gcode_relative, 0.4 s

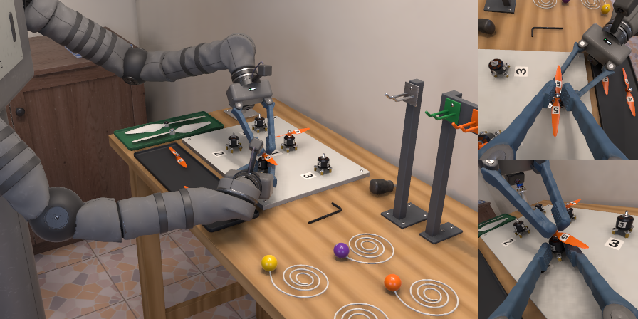R 641 31 851, 23 95 -22, 97 -23 0, 24. L 646 45 895, 25 -63 -74, -93 -37 0, 10. Camera 608 -1241 1520, -1 89 -45, 100 1 -1

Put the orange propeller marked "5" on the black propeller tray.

T1 G91 G1 X0.0 Y0.0 Z0.0 A0.0 B0.0 C0.0 S14.8
T2 G91 G1 X0.0 Y0.0 Z6.6 A-0.1 B0.1 C-0.1 S7.0
